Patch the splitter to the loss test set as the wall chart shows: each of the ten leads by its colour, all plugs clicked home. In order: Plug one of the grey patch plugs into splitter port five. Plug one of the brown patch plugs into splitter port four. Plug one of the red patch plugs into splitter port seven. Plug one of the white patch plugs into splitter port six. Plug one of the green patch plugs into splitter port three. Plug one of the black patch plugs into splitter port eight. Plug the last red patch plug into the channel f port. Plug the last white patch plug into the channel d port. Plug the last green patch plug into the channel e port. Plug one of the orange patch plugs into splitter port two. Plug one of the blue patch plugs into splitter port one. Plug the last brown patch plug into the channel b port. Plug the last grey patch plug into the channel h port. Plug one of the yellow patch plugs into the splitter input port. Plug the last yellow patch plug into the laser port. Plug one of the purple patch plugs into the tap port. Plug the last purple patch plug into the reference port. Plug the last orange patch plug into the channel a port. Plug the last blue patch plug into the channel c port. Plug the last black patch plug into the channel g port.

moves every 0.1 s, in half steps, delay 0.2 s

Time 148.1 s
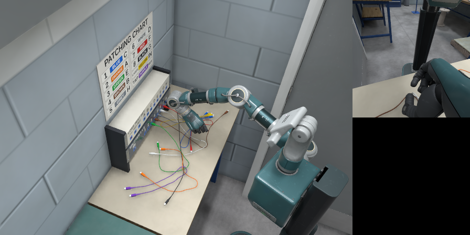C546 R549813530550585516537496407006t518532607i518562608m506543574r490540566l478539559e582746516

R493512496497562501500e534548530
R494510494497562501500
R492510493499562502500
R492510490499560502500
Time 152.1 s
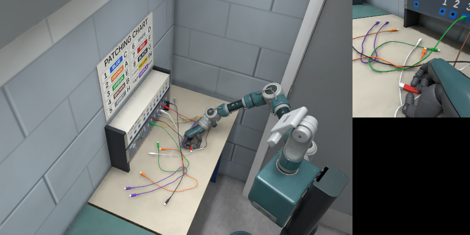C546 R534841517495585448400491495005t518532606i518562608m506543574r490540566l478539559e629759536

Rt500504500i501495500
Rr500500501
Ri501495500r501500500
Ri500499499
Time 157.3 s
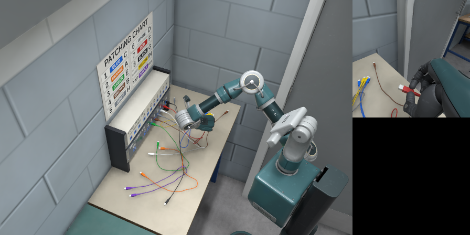C546 R548793523498585553598492517000t517535607i519556609m506545562r490543556l478542551e590714507

R466478529500438500500e543494526
R438478549500440500500t502512493i502489493
R411480566502444501500t502513492i503488492
R391480576502446501500t502515491i503486491e504526521
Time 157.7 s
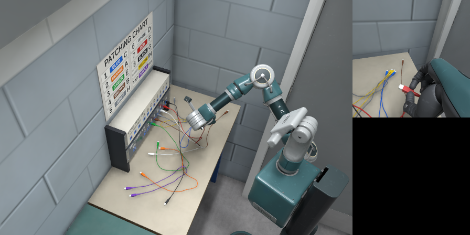C546 R542789527478585547584492554000t518535607i518556609m506545563r490543556l478542551e597710510

R384482580502448501500e499544529
R385486582502450501500
R392492582502456501500
R417506564501470503500
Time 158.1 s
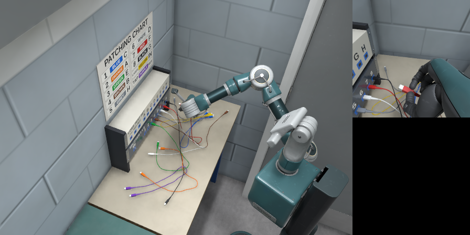C546 R515785546460585533553492585000t518535607i518556609m506545563r490543556l478542551e598718516

R447520545501486503500
R474518524
hold
Rt502514492i503487492
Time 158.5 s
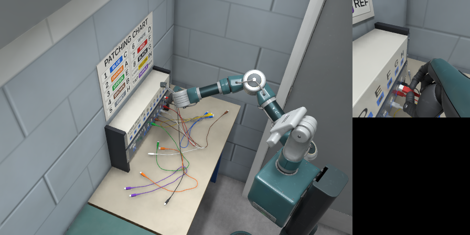C546 R502788557455585527540492591000t518535607i518556609m506545563r490543556l478542551e593725517

Rt501510495i502491495m500500499
Rt501508496i502493496
R502500497t501507496
R518500490i501494496e514502511
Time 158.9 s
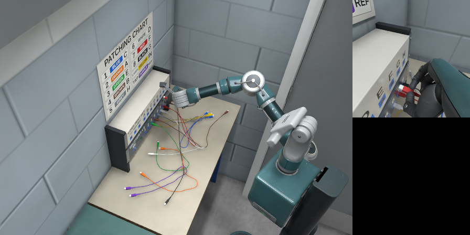C546 R502788557455585528540492591000t518535607i519556609m506545562r490543556l478542551e593725517

R537502481t501506497e533504522
R559520475i500494497e545506530
R573542476m500500501
R575562480
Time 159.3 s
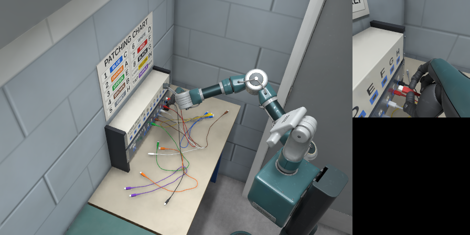C546 R510790554455585528541492591000t518535607i519556609m507545562r490543556l478542551e600725521

R574574482500500500500i501494496e548538536
R573580483e545550537
R574580486t501507496i501493496e544546531
R575580484e547556531
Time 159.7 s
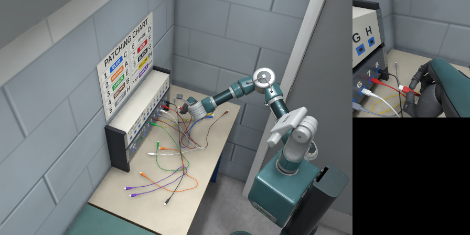C546 R524803551455585528540492591000t518535607i519556609m506545563r490543556l478542551e608729526

R573580483502500501500e548560529
R575580484
R572578485
R558578489
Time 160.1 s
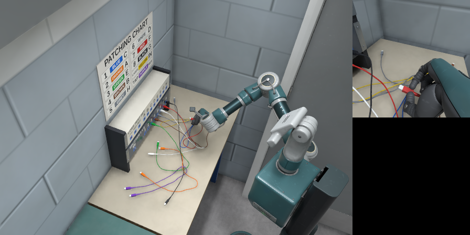C546 R542822548454584528541492591000t518535607i519556609m506545563r490543556l478542551e620742533

R539576493
R512562500
R492542505
R486520503
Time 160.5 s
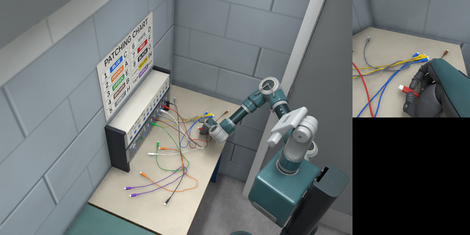C546 R551836546454584528541492591000t518535607i519556609m506545563r490543556l478542551e623749535

hold
hold
hold
hold
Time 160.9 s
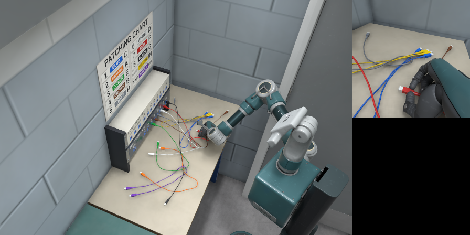C546 R549840547454584528541492591000t518535606i518556609m506545563r490543556l478542551e620753535

hold
R501502498
R501504498t500507497
hold
hold
